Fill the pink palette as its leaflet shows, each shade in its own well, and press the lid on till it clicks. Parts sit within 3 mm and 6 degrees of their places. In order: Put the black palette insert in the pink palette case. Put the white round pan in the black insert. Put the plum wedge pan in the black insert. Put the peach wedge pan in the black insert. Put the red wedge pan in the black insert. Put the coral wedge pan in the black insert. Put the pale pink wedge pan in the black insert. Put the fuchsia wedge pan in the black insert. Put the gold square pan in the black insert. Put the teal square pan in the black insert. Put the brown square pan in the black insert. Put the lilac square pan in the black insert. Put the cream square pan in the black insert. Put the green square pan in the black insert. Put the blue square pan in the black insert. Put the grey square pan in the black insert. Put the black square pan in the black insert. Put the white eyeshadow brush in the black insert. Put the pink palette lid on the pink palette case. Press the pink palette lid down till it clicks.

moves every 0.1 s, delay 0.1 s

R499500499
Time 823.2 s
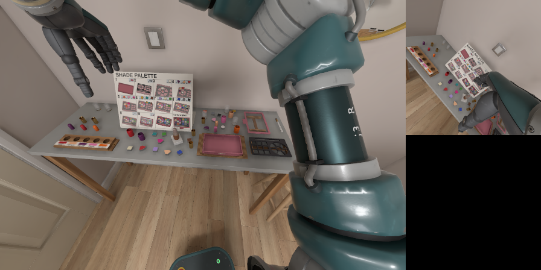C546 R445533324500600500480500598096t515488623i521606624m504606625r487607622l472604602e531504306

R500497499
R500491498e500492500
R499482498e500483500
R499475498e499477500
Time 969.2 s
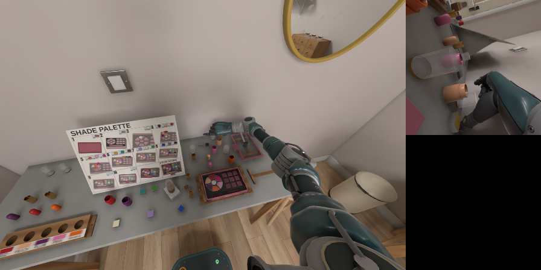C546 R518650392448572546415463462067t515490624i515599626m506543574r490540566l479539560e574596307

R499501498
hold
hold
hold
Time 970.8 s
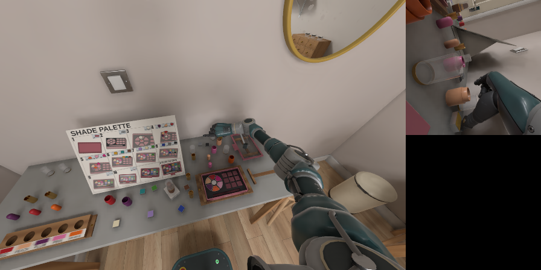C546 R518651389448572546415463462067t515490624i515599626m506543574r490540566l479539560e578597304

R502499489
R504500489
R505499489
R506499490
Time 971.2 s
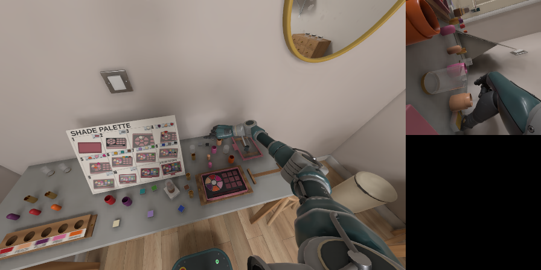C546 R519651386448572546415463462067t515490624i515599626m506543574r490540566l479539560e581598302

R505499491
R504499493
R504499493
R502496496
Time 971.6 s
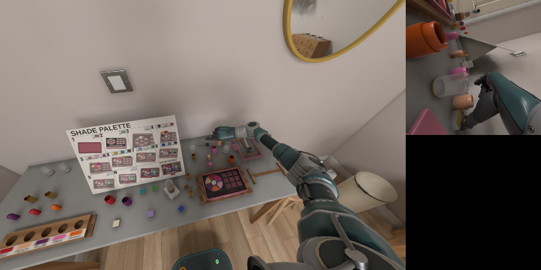C546 R521651383448572546415463462067t515490624i515599626m506543574r490540566l479539560e585598299

R500493499
R498488502
R498487501
R499490500
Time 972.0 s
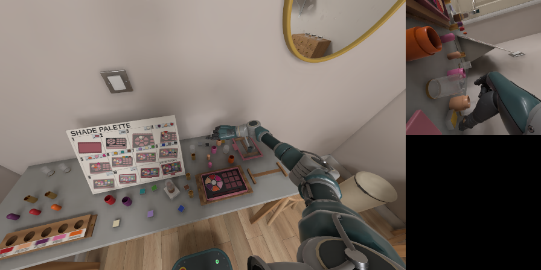C546 R521648383448572546415463462067t515490624i515599626m506543574r490540566l479539560e587597298

hold
hold
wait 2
R499493499498500498500t501505501i499500500
R499487499496501496500t501511501i500495500
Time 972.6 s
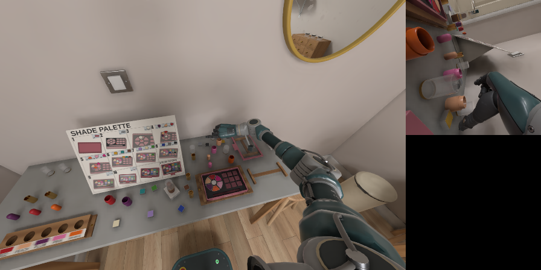C546 R521646383448572546415463462067t515490624i515599626m506543574r490540566l479539560e587596298

R499483499494501494500t500514501i500491500
R500485498492502492500t499511500i500491499
R501485499489503489500t499510499i500491499
R503486498485505486500t500510500i500490500
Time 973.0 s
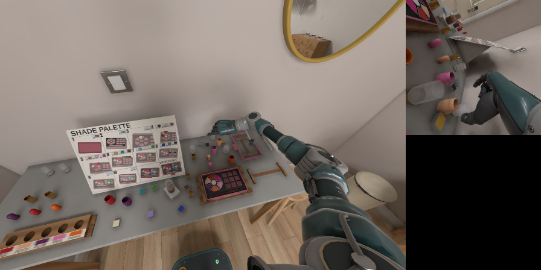C546 R522641383456581539411467467047t515505625i515589626m506543574r490540566l479539560e589592300

R508486497481507483500t500511500i500488500
R512487495479511481500t500511500i500488500e500469513
R514489495478518482500t500509500i500494500
R513492497479526484500t500503500i500495500
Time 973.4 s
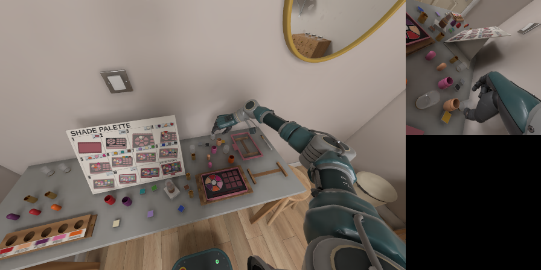C546 R528636381485597517401486491025t515519625i515575625m506543574r490540566l479539560e590578305

R511497500482532489500t500502500i500496500
R507501502486535493500t500499500i500498500
R506505503492535497500t500503499i500497499m500500499r500500499l500500499
R505507502497535500500t500502500i500499500m500500501r500500501l499500500e515492490
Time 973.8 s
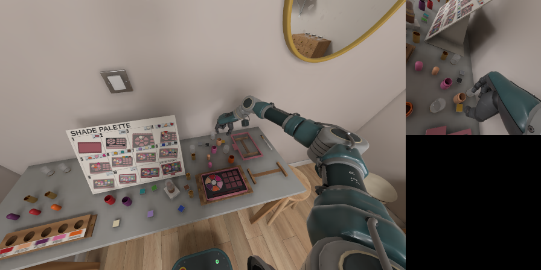C546 R532636381500600500405500532023t515520625i515572625m506543574r490540566l479539560e592574305

R504508501500536501500t500503500i500497500m500500499r499500500l500500499
R502508501500536500500i500498500m500500499r500500499l500500499
R500508500499536500500t500501500i499500500m500500501r499500500l501500500
R499509499499536501500i500501500r500500501l500500501e502510496
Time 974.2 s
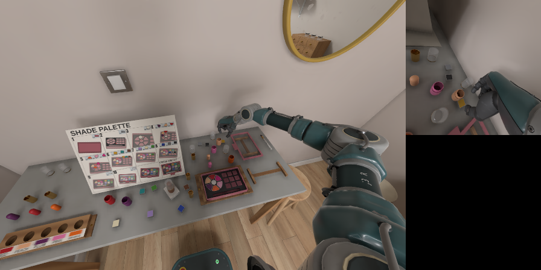C546 R534639383500600499432500573019t515523624i515570625m506543573r490540565l479539559e597570302

R500509499500535501500t500499500r500500501e500523494
R501512500500533500500m500501500e495528496
R501515501501530500500
R500519500500521500500
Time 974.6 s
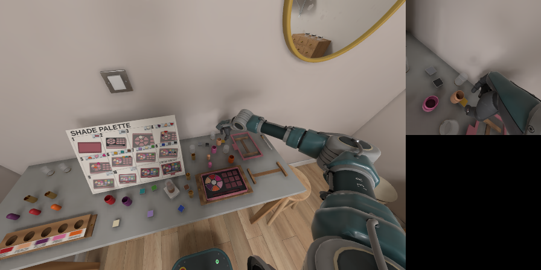C546 R534644383499600500473500596020t515522624i515571625m506543574r490540566l478539560e597576300

R499520499500512500500
R500513499500505499500
R499505499
hold
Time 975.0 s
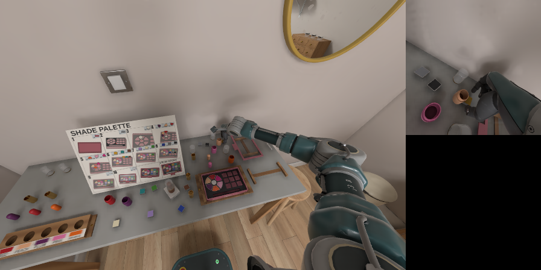C546 R534650383499600500489500599020t515522624i515571625m506544574r490540566l478539560e595581301

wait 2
R500501499
R501504499
R501505499
R500505499
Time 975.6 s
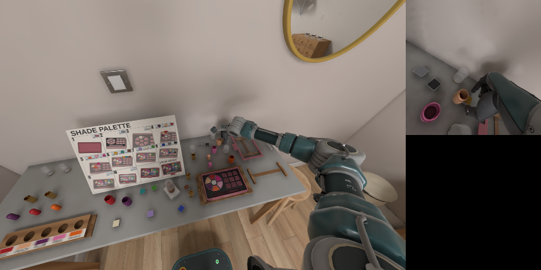C546 R535651383500600500489500599020t515522624i515571625m506544574r490540566l478539560e594582301

R499504499
R499504498
R499504498
R499505499
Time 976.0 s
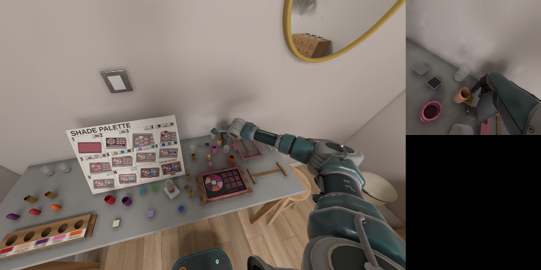C546 R535653383500600500489500599020t515522624i515571625m506544574r490540566l478539560e594583301

R499505499
R499505499
hold
R499499499t500501500
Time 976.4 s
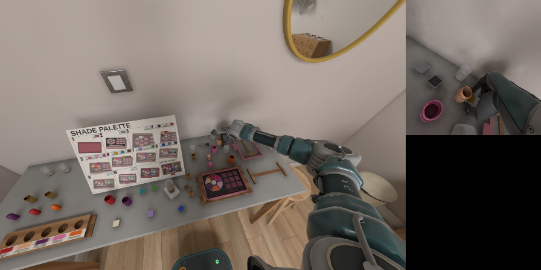C546 R535655383500600500489500599021t515522624i515571625m506544574r490540566l478539560e593584301

hold
hold
R500499498
Rt501500500
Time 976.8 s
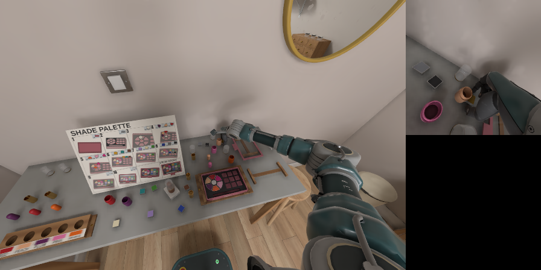C546 R534655383500600500489500599020t515522624i515571625m506544574r490540566l478539560e593584301

hold
Rt500503500i499497500
R499499499t500505500i500495500
Ri500495500
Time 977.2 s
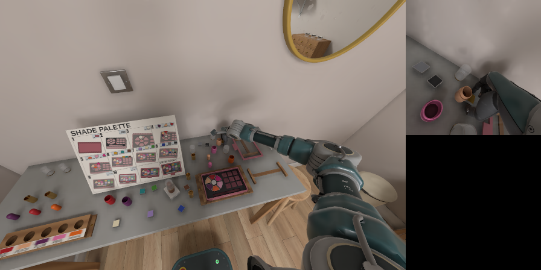C546 R535655383500600500489500599017t515525624i515569625m506544574r490540566l478539560e594584301

R499499500t500505500i500495500
Rt500504500i500495500
R499499499t500504500i500495500
Rt500504500i501494500
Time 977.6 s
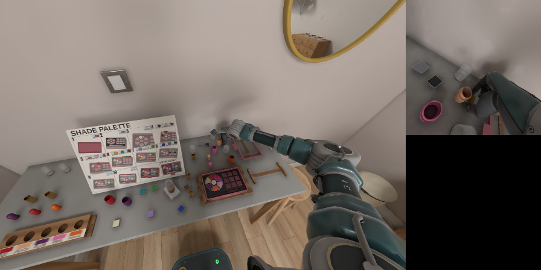C546 R535655383500600500489500599010t515529625i515564626m506544574r490540566l478539560e593584301

Rt500502499i500497499m500500499r500500499l501500499
Rm500500498r500500498l501500498
Rm500500497r500500497
Rt500503499l500500498
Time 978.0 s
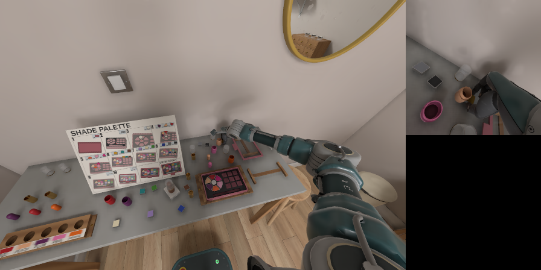C546 R535655383500600500489500599010t515529624i515563625m506544572r490540564l479539558e593584301

hold
hold
hold
R499484499
R499469497500499500500
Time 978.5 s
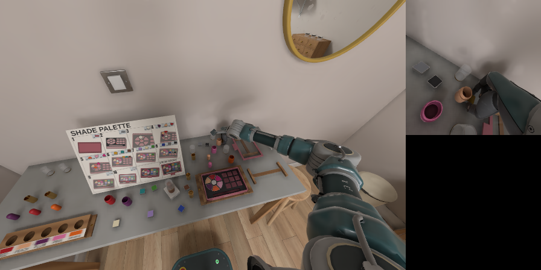C546 R535655383500600500489500599010t515529624i515563625m506544571r490540563l479539557e594583301

R499459491500494500500
R498463481500488499500
R497474470500479499500
R496485461500470500500
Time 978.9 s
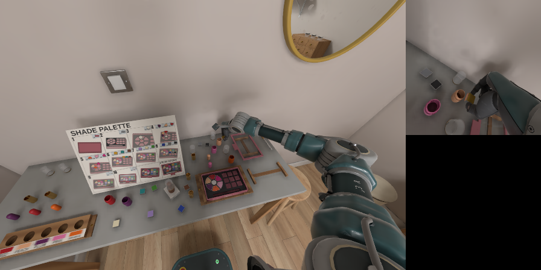C546 R534642380500600500481500598010t515529624i515563625m506544571r490540563l479539557e598578299

R496494456500463500500
R496498454500459500500
R495500455500457500500
R495500457500457500500
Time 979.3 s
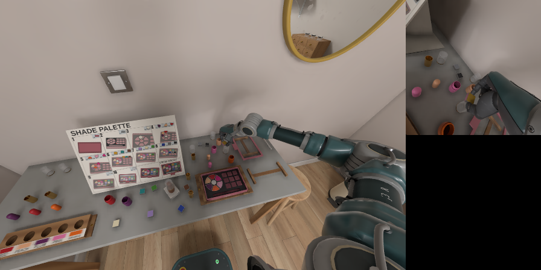C546 R533638362501600500432500573010t515529624i515563625m506544571r490540563l479539557e609572289

R496500457500457500500e508493491
R496501456500457500500
R495502456500459500500
R495504456500462500500
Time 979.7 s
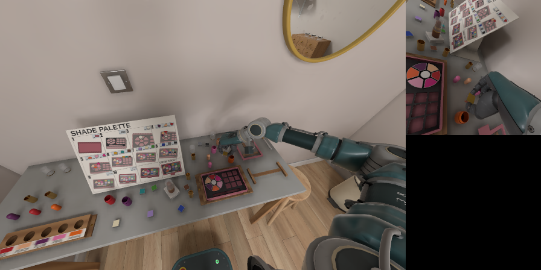C546 R531638347501600501404501529010t515529624i515563625m506544571r490540563l479539557e611570286

R496508461500468500500
R497513466499476500500
R497519477499485500500
R498520487499492500500
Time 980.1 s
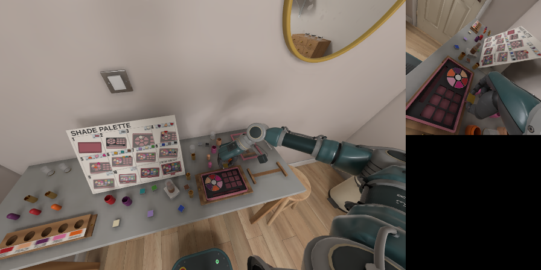C546 R530641331500600501401500485010t515529624i515563625m506544571r490540563l479539557e611572285

R498514495
R499505498
hold
hold
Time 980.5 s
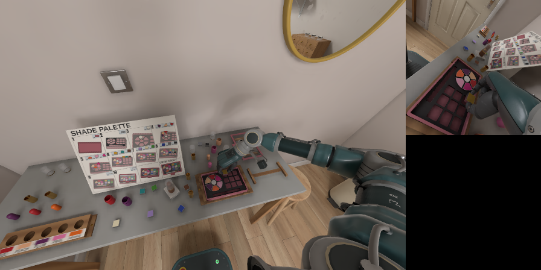C546 R529646328500600500403500477010t515529624i515563625m506544571r490540563l479539557e610574286

R500501499
R500503499
R500505499
R500505499
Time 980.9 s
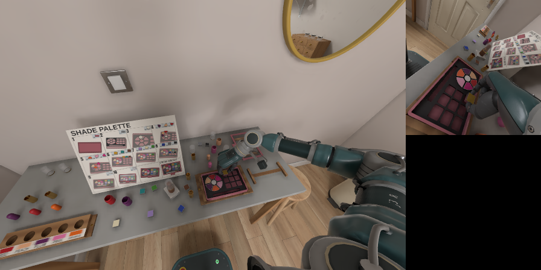C546 R530647328500600500403500478010t515529624i515563625m506544571r490540563l479539557e611574286

R500505499
R500504499
R499504499
R499504499
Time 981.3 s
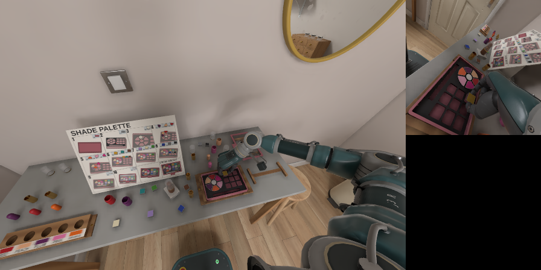C546 R530650328500600500403500478010t515529624i515563625m506544571r490540563l479539557e610575286

hold
hold
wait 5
Rt500502500m500500499
Rt500501500i500499500m500500499
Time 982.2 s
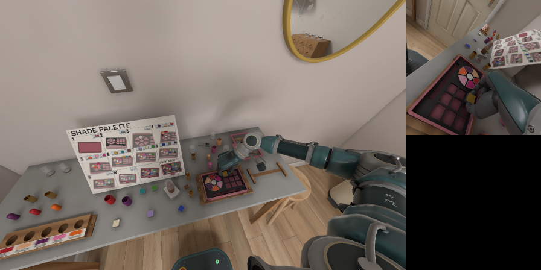C546 R530650328500600500403500478010t515529624i515563625m506544571r490540563l479539557e610575286

Rt500499500i500501500m500500501
Rt500499500i500502500m500500501
Rt500498500i500502500
Rt500497500i500503500
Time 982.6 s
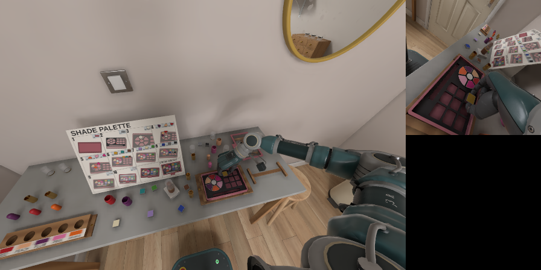C546 R530650328500600500403500478012t515528624i515565625m507544572r490540563l479539557e610575286

Rt500498500
Ri500503500m500500501r500500501l500500501
Rm500500502r500500502l500500502
R499497499
R499495499r500500502
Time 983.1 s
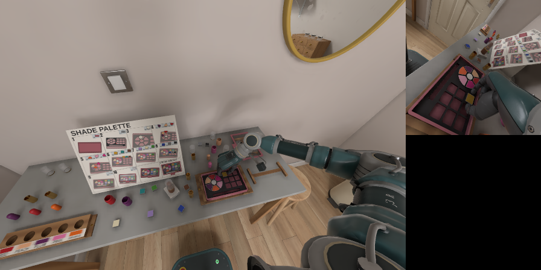C546 R530650328500600500403500478016t515526624i515568626m507544573r490540564l478539558e610575286

R499492499m500500501
R500492499
R499494499
hold
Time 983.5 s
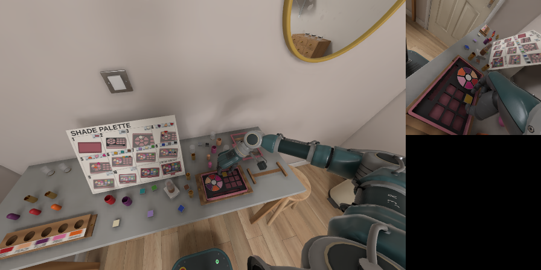C546 R530648328500600500403500478016t515525624i515569626m507544574r490540566l478539559e610575286

hold
hold
R500484499t500497500i500503500
R497468498
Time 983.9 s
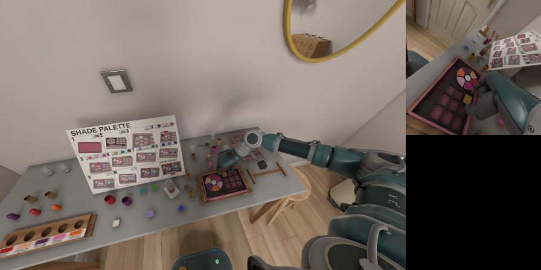C546 R530647328500600500403500478016t515525624i515569626m507544574r490540566l478539559e610574286

R484456495e501487503
R466456491e494489513
R447466488
R434479487500501500500
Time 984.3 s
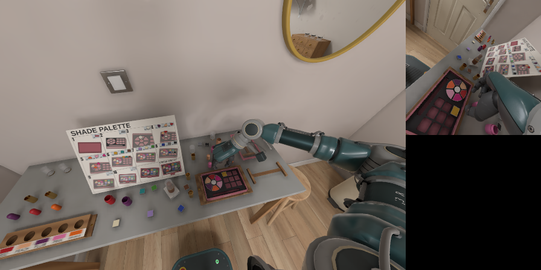C546 R521630326500600500402500478020t515522624i515571626m507544574r490540566l478539559e610570288

R428491485
R427496485
R427499484e449511538
R427499484500501500500e443508536
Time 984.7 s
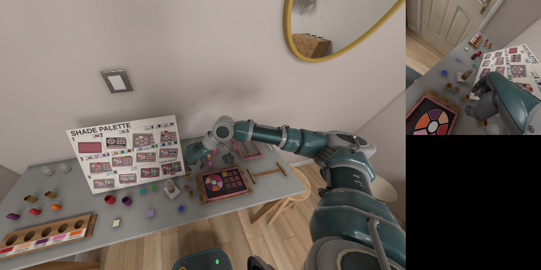C546 R492627321500600500402500479020t515522624i515571626m507544574r490540566l478539559e595574303

R427499484e439508532
R427500484e436510526
R427502485e433508521
R428506485500501501500e432508514
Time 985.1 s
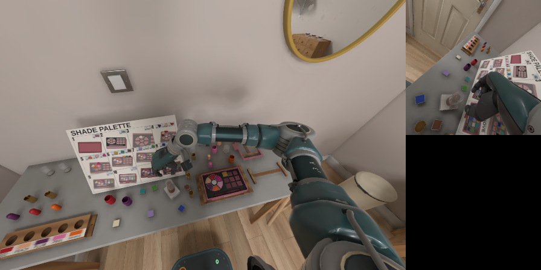C546 R463627315501600500402501479020t515522624i515571626m507544574r490540566l478539559e570578316

R433516486e436511507
R442527488
R462539493
R482544497
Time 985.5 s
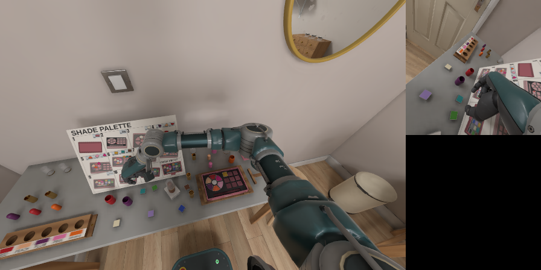C546 R437635310501600500402500480020t515522624i515572626m507544574r490540566l478539559e544582320

R496540499
R501530500
R501517500
hold
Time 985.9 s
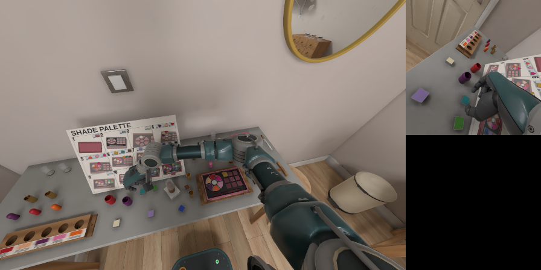C546 R435650310500600500402500480020t515522624i515572626m507544574r490540566l478539559e539591317

hold
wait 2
R499502498500499500500
R498505497500498500500
R498506497500498499500
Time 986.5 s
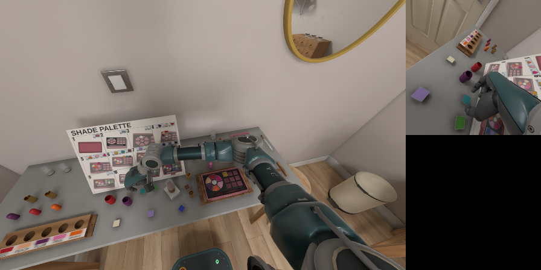C546 R435650310500600500402500480020t515522624i515572626m507544574r490540566l478539559e540591317

R499505498
R499505498500499500500
R500505499
R500505499
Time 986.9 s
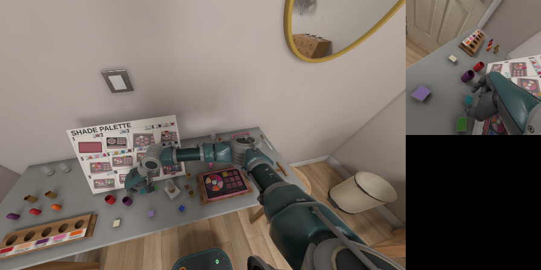C546 R435653310500600500403500477020t515522624i515572626m507544574r490540566l478539559e539593316

R500505500
R499505499
R499505499
R499505499
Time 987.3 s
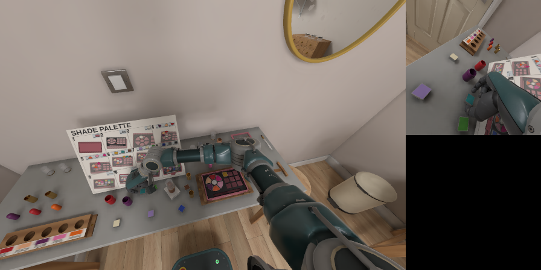C546 R435655310500600500403500477020t515522624i515572626m507544574r490540566l478539559e538594315

R500504499
R500500499
hold
hold
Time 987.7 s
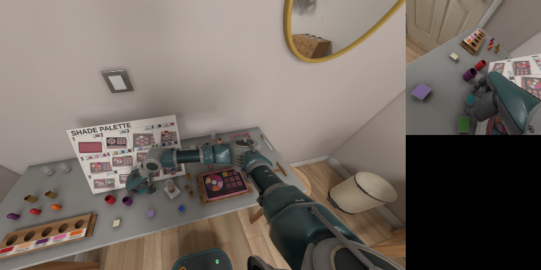C546 R435655310500600500403500477020t515522624i515572626m507544574r490540566l478539559e538594316

Ri499500500
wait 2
Rt500505500i500494500
R499500498
Ri500494500
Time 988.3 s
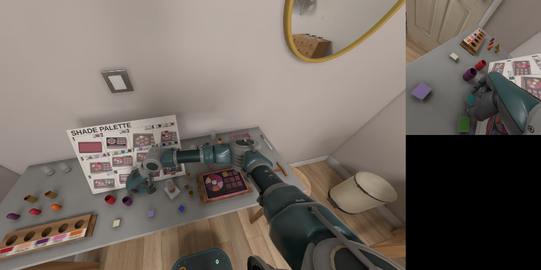C546 R435655310500600500403500477016t515525624i515568626m507544574r490540566l478539559e538594315

Rt500504500i500494500
Rt500504500i501494500
Rt500504500i501493500
R500500499t500500499i500497499
